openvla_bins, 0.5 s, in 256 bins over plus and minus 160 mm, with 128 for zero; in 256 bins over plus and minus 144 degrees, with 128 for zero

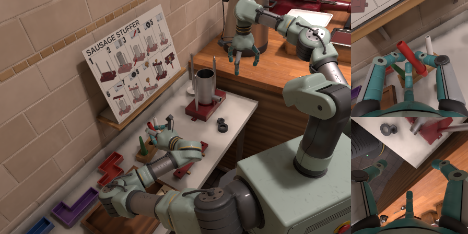R 283 -226 1174, 10 73 67, 43 -64 64, 104, tips 0 -60 147, 52 30 147, -52 30 147. L -94 60 1108, -60 -25 76, 70 -61 36, 19, tips 0 21 146, 13 -10 144, -12 -10 144. Base. Camera 921, -10 -73 -68

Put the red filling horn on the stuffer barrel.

128 128 128 128 128 128 188 128 128 128 128 128 128 128 128 128 135 118 133 125 145 108 9 128 128 128 128 128 128 128 128 128 128 128 128
